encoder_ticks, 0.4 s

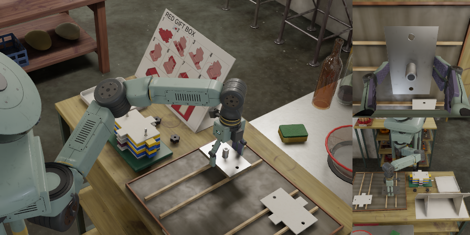R joints -54 112 82 83 69 100 -141, 764 86 81, 0 0 -100, 95 32 0, 90. Torso joints 557. Base. Camera 275 -860 1126, 24 72 -65, 95 -30 3
1432,3320,2983,2996,2830,3183,445,90,557,0,0,2048

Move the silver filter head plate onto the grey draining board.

1418,3279,3001,3043,2865,3147,426,70,557,0,0,2048
